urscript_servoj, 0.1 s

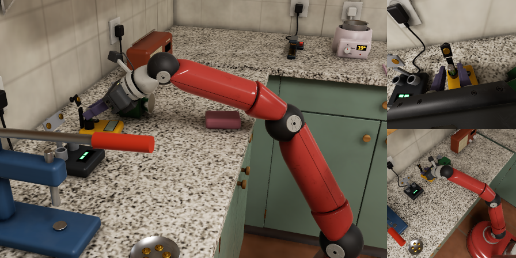R joints 19 27 55 51 -39 56 17, 729 110 970, 82 13 -55, 15 -99 0, 28. Torso joints 178. Camera 239 988 1415, 22 -87 -45, -97 -25 2
servoj([0.3258, 0.4779, 0.9556, 0.8892, -0.6824, 0.9759, 0.3020])
rq_move(191)
set_torso([0.178])

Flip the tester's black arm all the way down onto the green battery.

servoj([0.3056, 0.4759, 0.9462, 0.8494, -0.6973, 0.9479, 0.2986])
rq_move(216)
